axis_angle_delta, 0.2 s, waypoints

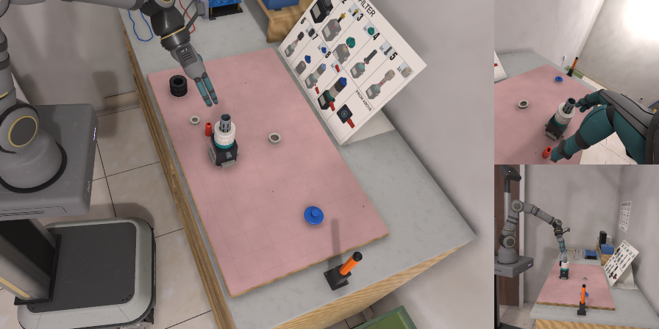R 464 105 202, 32 8 -94, 25 -97 0, 76, tips 13 -5 105, 18 84 105, 3 83 106. Camera 420 -524 856, 14 53 -84, 99 -13 9

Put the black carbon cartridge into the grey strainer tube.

position: -3.7 6.2 -1.9; rotation: 0.01 0.06 1.00 8.0; thumb: 0.0 0.0 0.0; index: 0.0 0.0 0.0; middle: 0.0 0.0 0.0
